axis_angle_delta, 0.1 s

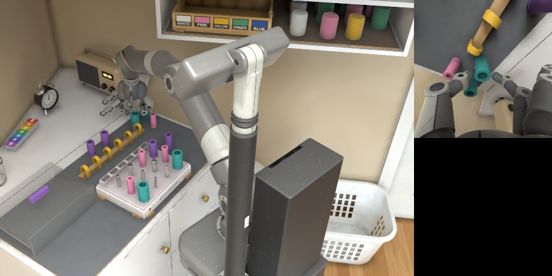R 828 -159 882, 19 -11 -98, 70 71 6, 39, tips 0 -32 176, 30 122 160, 0 30 178, -30 124 157. Base. Camera -505 680 1986, 57 -53 -62, -68 -74 1

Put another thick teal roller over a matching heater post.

position: 0.0 0.0 -0.8; rotation: 0.13 -0.96 -0.26 0.1; gripper: 3.3; thumb: 0.0 0.4 0.0; index: 0.0 0.3 -0.3; middle: 0.0 -0.5 0.0; ring: 0.0 0.1 -0.1
base: 0.0 0.0 0.0
